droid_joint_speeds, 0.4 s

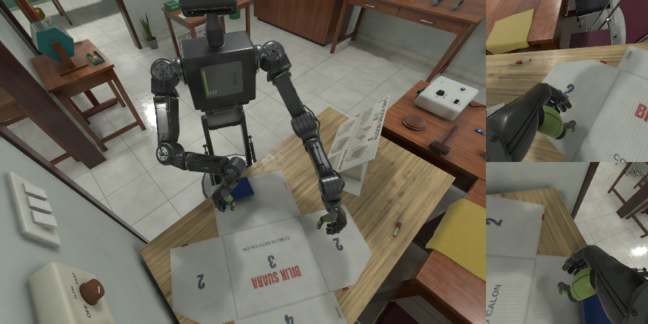R joints 48 12 -61 86 29 -115 171, 498 -88 76, 37 20 -91, -33 -88 -33, 26, tips 15 27 124, 21 67 125, 4 68 125, -12 68 121, -27 70 109. L joints 55 14 -26 44 17 -76 74, 674 264 75, 5 -40 -91, -49 -81 33, 26, tips 15 -27 125, 21 -68 125, 4 -67 126, -12 -68 122, -27 -70 109. Torso joints 448. Base. Camera 907 -75 939, -59 10 -80, 22 97 -5

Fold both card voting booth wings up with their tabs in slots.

[0.01, 0.21, 0.03, 0.05, 0.03, 0.12, -0.26, 0.73, 0.000, 0.000, 0.000, 0.000, 0.000, 0.000, 0.000, 0.000, 0.000, 0.000, 0.000, 0.000, 0.000, 0.000, 0.000, -0.14, 0.15, 0.08, 0.25, -0.02, -0.13, 0.15, 0.73, 0.000, 0.000, 0.000, 0.000, 0.000, 0.000, 0.000, 0.000, 0.000, 0.000, 0.000, 0.000, 0.000, 0.000, 0.000, 0.000, 0.000, 0.000, 0.000]
